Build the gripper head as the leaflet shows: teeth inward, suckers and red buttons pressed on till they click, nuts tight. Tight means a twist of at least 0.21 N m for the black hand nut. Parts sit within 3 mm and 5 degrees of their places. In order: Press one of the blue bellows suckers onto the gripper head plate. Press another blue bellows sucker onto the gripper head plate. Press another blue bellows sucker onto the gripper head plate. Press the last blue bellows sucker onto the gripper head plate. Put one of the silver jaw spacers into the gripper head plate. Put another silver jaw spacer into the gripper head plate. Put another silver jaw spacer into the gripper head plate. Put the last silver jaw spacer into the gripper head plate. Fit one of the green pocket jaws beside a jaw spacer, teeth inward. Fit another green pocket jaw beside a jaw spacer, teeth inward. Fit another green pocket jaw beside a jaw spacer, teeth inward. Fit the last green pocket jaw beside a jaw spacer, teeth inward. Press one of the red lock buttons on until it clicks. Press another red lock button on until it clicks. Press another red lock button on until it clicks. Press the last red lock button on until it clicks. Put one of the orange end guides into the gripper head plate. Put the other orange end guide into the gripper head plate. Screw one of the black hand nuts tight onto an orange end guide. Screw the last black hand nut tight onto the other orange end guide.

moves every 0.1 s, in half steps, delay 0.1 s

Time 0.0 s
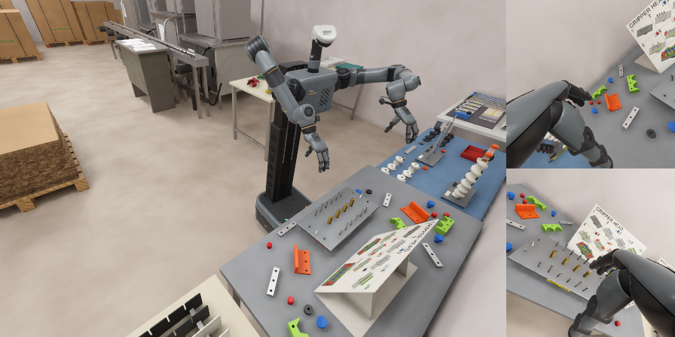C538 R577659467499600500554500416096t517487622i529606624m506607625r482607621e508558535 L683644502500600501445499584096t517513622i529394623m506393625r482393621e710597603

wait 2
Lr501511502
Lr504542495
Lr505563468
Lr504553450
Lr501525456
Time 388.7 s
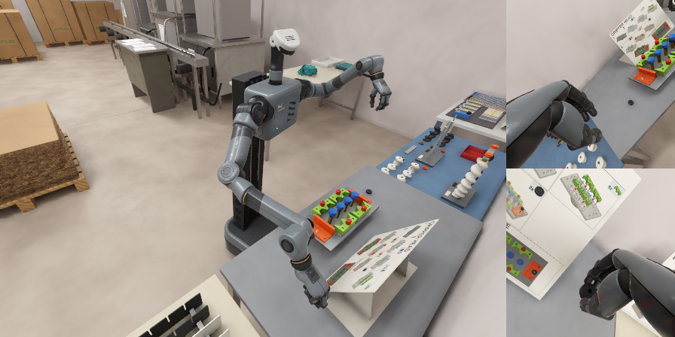C538 R556698341499600498562499422022t516527623i525566625m506565624r486543556e481650429 L668625547500600500456500590022t517473624i525434625m506434624r487460567e619633626

R526462589500508500500t503524492i499486496m500489496
R528474597502508498500
R530486599502510498500
R530492599502510498500t504524492
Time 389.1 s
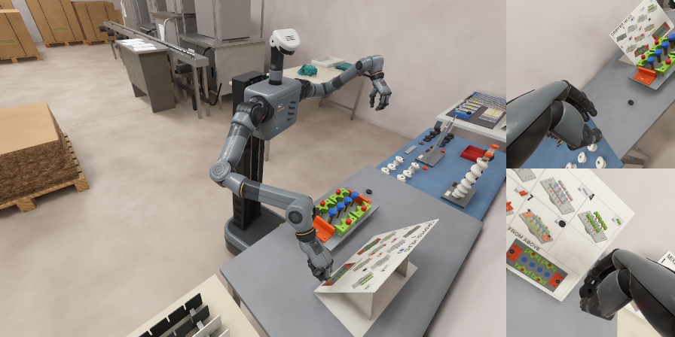C538 R562689363501600498556498417022t516527623i525566625m506564624r486543557e474653435 L668625547500600500456500590022t517473624i525434625m506434624r487460567e619633626

R532498601502510500500
R530502601502510500500
R530506601500510500500e500524520
R530510599500510498500e504524520
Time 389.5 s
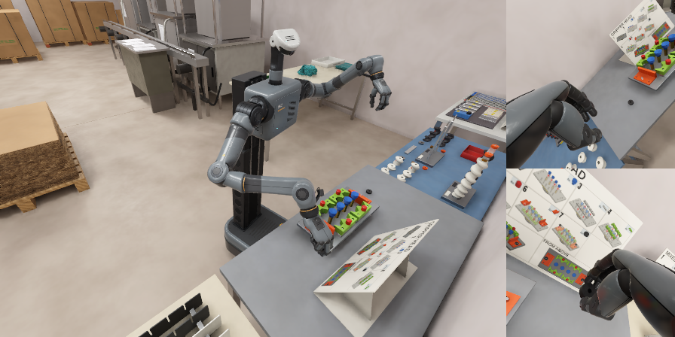C538 R568689384501600498549497413022t516527623i525566625m506564624r486543557e472659440 L668625547500600500456500590022t517473624i525434625m506434624r487460567e619633626

R530514597502510498500
R528518591502510500500
R524522577500508500500
R519526558500506500500
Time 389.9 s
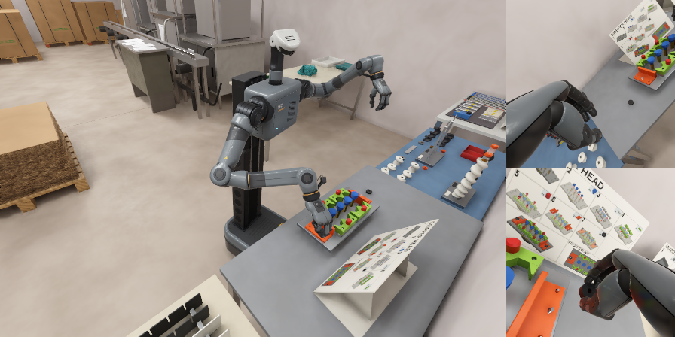C538 R573692401502600498543497410022t516527623i525566625m506564624r486543557e475665445 L668625547500600500456500590022t517473624i525434625m506434624r487460567e619633626

R509532534
R504532514
R500522504
hold
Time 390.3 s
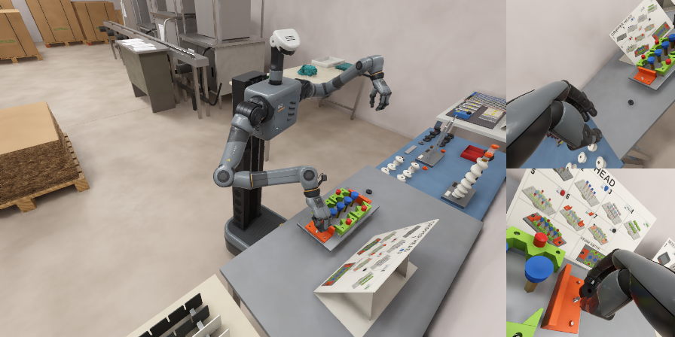C538 R575698408502600497542497409022t516527623i525566625m506564624r486543557e475667447 L668625547500600500456500590022t517473624i525434625m506434624r487460567e619633626

hold
hold
R500510502496500496500
R500520504492500494500
